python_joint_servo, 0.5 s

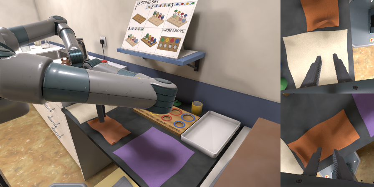R joints 70 32 -86 136 -108 97 142, 393 -105 862, 1 1 -100, -65 -76 -1, 34. L joints 100 28 -119 134 79 -67 16, 413 114 873, 0 0 -100, -100 -1 0, 34. Torso joints 703. Base. Camera 83 -745 1331, 59 67 -45, 73 -68 -4
right.servo_j([1.222, 0.563, -1.509, 2.375, -1.879, 1.689, 2.484])
right.gripper.move(0.034)
left.servo_j([1.748, 0.496, -2.072, 2.335, 1.383, -1.169, 0.277])
left.gripper.move(0.034)
torso.move(0.703)
base.move(0.000, 0.000, 0.000)

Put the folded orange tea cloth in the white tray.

right.servo_j([1.160, 0.747, -1.479, 2.467, -1.915, 1.681, 2.792])
left.servo_j([1.673, 0.273, -2.014, 2.280, 1.362, -1.197, 0.463])
